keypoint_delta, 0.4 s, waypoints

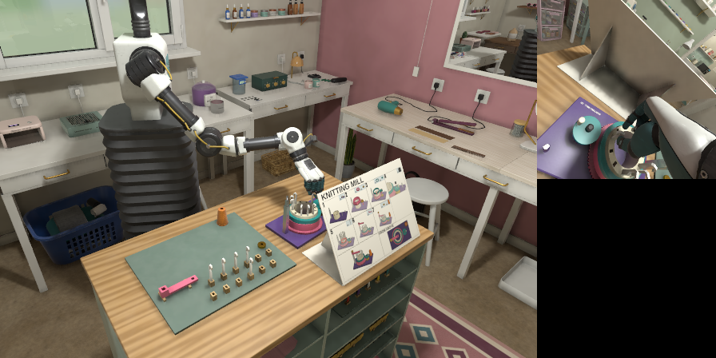R 185 743 1169, 4 100 -3, 66 -4 -75, 5, tips 15 32 125, 15 62 125, 7 43 72, -10 40 62, -22 39 56. Base. Camera 1672, 1 51 86, 100 -2 0

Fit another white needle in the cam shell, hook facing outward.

R498465494503499497497500504t500500500i500500500m500501502r500500503l500500503 B500500500
